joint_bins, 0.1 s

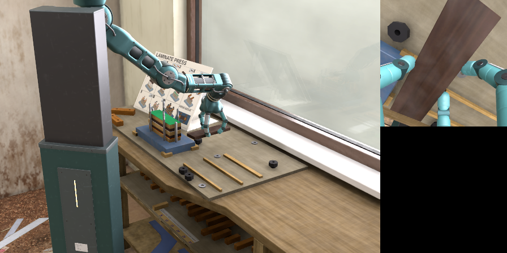R joints 51 41 42 39 -91 77, 444 -339 109, 0 0 -100, -64 -76 0, 63, tips 0 -51 152, 30 18 151, -28 16 151. Torso joints 788. Base. Camera -1521 -698 926, 91 21 -37, 22 -97 0

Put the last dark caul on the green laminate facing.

128 128 129 128 128 128 82 128 128 128 128 128 128 128 128 128 128 128 128 128
